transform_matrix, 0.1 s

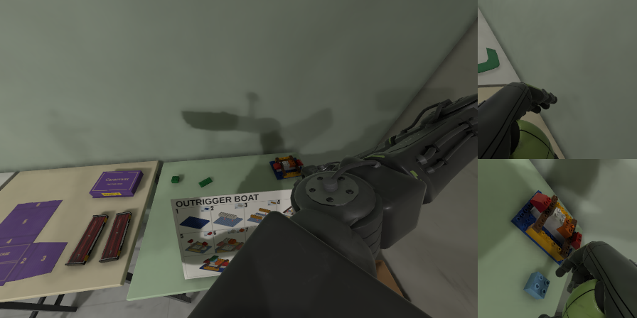R 122 -604 64, -15 -17 -98, 76 -65 0, 36, tips 15 12 124, 15 82 126, 6 44 74, -10 41 66, -21 39 59. L 575 162 556, 40 -84 -37, -89 -45 3, 96, tips 15 12 123, 21 -106 124, 4 -106 125, -13 -107 122, -28 -104 102. Base. Head -50 46. Camera 73 -63 688, 45 -53 -72, -76 -64 0
right matrix: 0.631 0.762 -0.146 0.122 0.744 -0.648 -0.165 -0.604 -0.220 -0.004 -0.975 0.064; gripper: 0.036; thumb: 0.015 0.012 0.124; index: 0.015 0.082 0.126; middle: 0.006 0.044 0.074; ring: -0.010 0.041 0.066; little: -0.021 0.039 0.059
left matrix: 0.194 -0.894 0.405 0.575 -0.315 -0.448 -0.837 0.162 0.929 0.035 -0.368 0.556; gripper: 0.096; thumb: 0.015 0.012 0.123; index: 0.021 -0.106 0.124; middle: 0.004 -0.106 0.125; ring: -0.013 -0.107 0.122; little: -0.028 -0.104 0.102
base: 0.000 0.000 0.000
head: -0.870 0.801

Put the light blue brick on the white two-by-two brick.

right matrix: 0.631 0.762 -0.146 0.124 0.744 -0.648 -0.166 -0.606 -0.221 -0.004 -0.975 0.059; gripper: 0.035; thumb: 0.015 0.014 0.124; index: 0.015 0.080 0.126; middle: 0.007 0.043 0.074
left matrix: 0.195 -0.893 0.405 0.575 -0.314 -0.448 -0.837 0.162 0.929 0.036 -0.368 0.556
